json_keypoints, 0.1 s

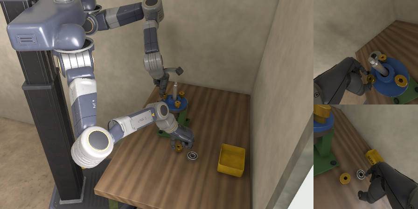R 459 -247 72, 0 -1 -100, 100 0 0, 32, tips 15 14 124, 15 79 125, 6 43 74, -10 40 66, -21 39 59. L 407 -4 192, 0 -1 -100, -40 -92 1, 14, tips 15 -26 124, 15 -66 125, 7 -43 74, -10 -40 66, -21 -39 59. Base. Camera 249 -970 821, 11 81 -58, 99 -12 2
{"right": {"points": [458.3, -246.6, 192.0, 432.6, -247.5, 72.0, 484.6, -247.4, 72.1], "thumb": [15.2, 14.3, 124.1], "index": [14.6, 79.3, 125.3], "middle": [5.9, 43.3, 74.1], "ring": [-9.6, 40.1, 65.8], "little": [-21.2, 39.3, 59.4]}, "left": {"points": [406.8, -3.5, 312.5, 400.4, -20.0, 192.6, 414.1, 11.3, 192.4], "thumb": [14.6, -25.6, 124.5], "index": [14.8, -66.1, 125.1], "middle": [6.7, -43.4, 74.0], "ring": [-9.6, -40.2, 65.6], "little": [-21.0, -39.4, 59.1]}, "base": [0.0, 0.0, 0.000]}

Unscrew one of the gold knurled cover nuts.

{"right": {"points": [459.7, -246.8, 191.3, 433.9, -247.7, 71.3, 485.8, -247.7, 71.3], "thumb": [15.3, 14.4, 124.1], "middle": [5.9, 43.3, 74.2], "ring": [-9.6, 40.5, 65.6], "little": [-20.8, 39.3, 58.7]}, "left": {"points": [425.9, -13.0, 312.0, 419.6, -29.0, 192.1, 432.9, 1.7, 191.9], "thumb": [15.4, -26.7, 124.8], "index": [14.9, -66.6, 125.5], "middle": [6.6, -43.4, 74.1], "ring": [-9.6, -40.2, 65.7], "little": [-21.5, -39.5, 58.4]}}
